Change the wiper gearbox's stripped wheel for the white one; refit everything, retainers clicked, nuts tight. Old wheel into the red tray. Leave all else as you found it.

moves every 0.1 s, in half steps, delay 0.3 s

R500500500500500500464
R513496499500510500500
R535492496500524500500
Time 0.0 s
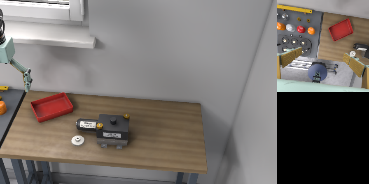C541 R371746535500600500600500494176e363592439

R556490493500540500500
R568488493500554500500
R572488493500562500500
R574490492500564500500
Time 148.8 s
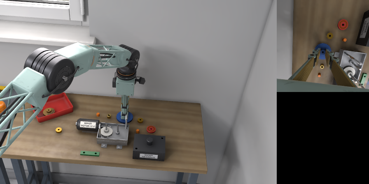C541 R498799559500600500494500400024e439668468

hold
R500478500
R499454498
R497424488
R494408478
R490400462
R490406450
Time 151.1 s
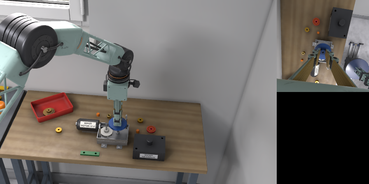C541 R491777526500600500494500400024e433627447

R499506503
R501508502
R500508500
R499510498
R500510500
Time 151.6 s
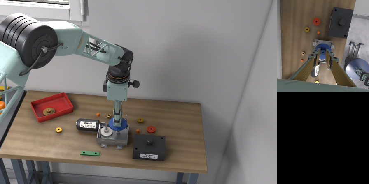C541 R491778527500600500494500400024e433627447

R500510500
R500508500
R500510500
R500510500
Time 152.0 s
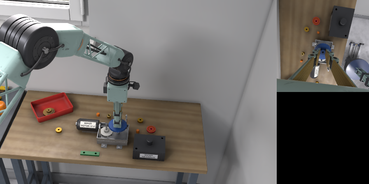C541 R491780526500600500494500400024e434629448

R500510500
R500508500
R500508500
R500510500
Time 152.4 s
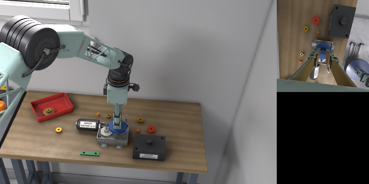C541 R491783526500600500494500400024e434630448

R500510500
R500510500
R500510500
R500510500
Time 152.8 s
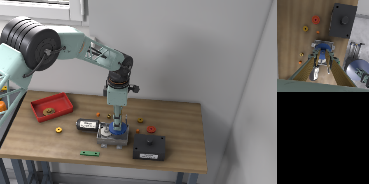C541 R491785526500600500494500400024e435631449

R500510500
R500510500
R500510500
R500510500
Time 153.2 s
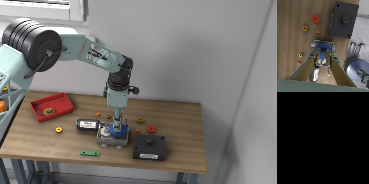C541 R491787526500600500494500400024e435632450

R500508500
R500508500
R500504500
R500502500
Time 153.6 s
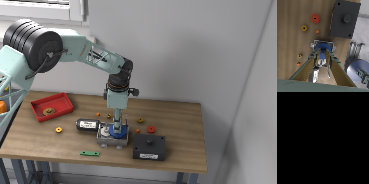C541 R491789526500600500494500400024e436633450

hold
hold
R500502500500500500516
hold
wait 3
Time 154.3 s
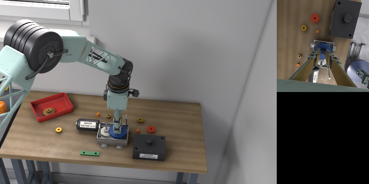C541 R491790526500600500494500400024e436634450

hold
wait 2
R500480500
R500460500
R499446503
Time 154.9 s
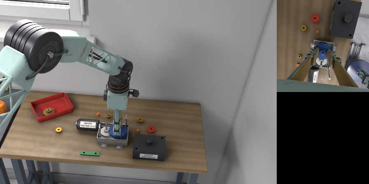C541 R491790526500600500494500400040e436634450

R498450508500498500496
R489466529498496501500
R482482552498492501500
R473508573498488501500
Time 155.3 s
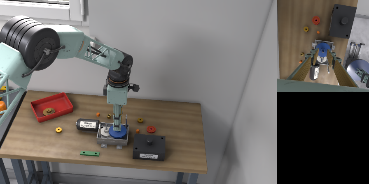C541 R491782527500600500494501400040e434630448

R468518585500486500500
R466530589502484499500
R468540585502484499500
R475548570502486499500
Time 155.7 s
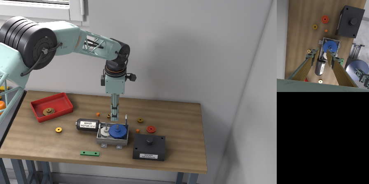C541 R487779537500600500500500400036e431633453

R482554552502488499500
R489546529504492500500
R495534512
R501518502
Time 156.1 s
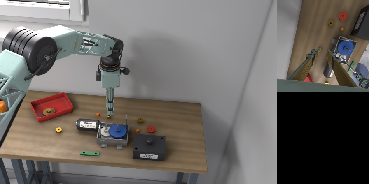C541 R480788556500600498512498401036e428648465

R501510502
hold
hold
R499516498
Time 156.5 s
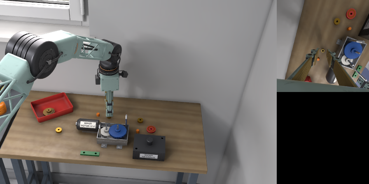C541 R479794559500600499515499401036e428654468

R498530501
R498536501
R498526501
R500514500
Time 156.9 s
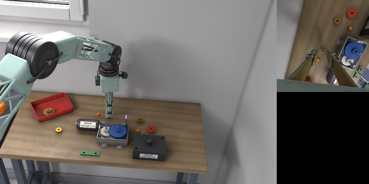C541 R479796558500600500515500401036e428654468

hold
hold
R500500500500500500464
hold
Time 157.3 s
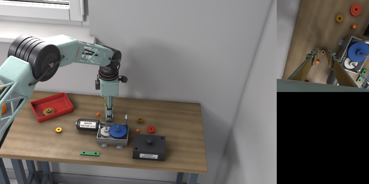C541 R479801559500600500515500401036e429658470

hold
hold
hold
hold
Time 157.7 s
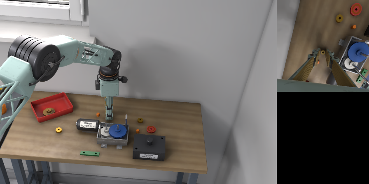C541 R479801559500600500515500401020e429658470

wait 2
R500480500
R501460497
R500436484
R499428466
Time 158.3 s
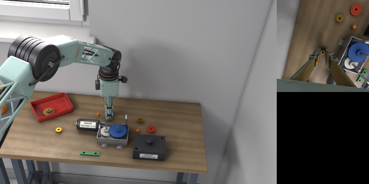C541 R479801559500600500515500401018e429658470

R497426446
R498434432
R498450420
R497464414
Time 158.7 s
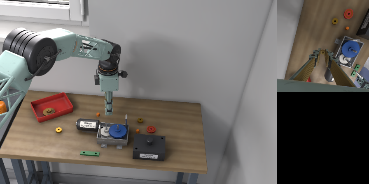C541 R479790555501600501515501401018e427647465

R497478419
R497492430
R497508451
R497516471
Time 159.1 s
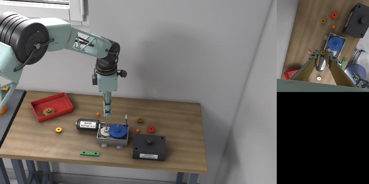C541 R478778539501600502515502401018e426629453

R500514488
R501508497
hold
hold
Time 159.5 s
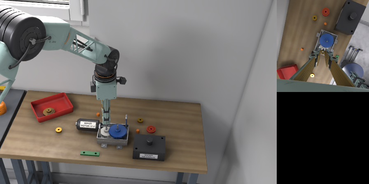C541 R478778527500600501515501401018e426623448

hold
hold
R499502498
R499504498
R500508500
